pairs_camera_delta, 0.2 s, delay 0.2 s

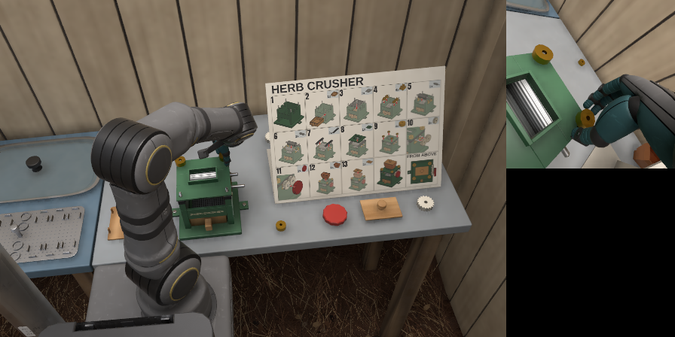R -70 -30 1120, 6 67 74, -37 -67 64, 31, tips 12 17 104, 18 61 105, 3 60 105. Base. Camera 956, -5 -66 -75

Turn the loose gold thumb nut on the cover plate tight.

position x=+2 y=+0 z=-1 rotation rx=-2.9 ry=-42.1 rz=-46.9 grip=+1 thumb thumb_x=+0 thumb_y=-1 thumb_z=+0 index index_x=+0 index_y=-1 index_z=+0 middle middle_x=+0 middle_y=+0 middle_z=+0 | base forward=+0 left=+0 turn_left=+0.0
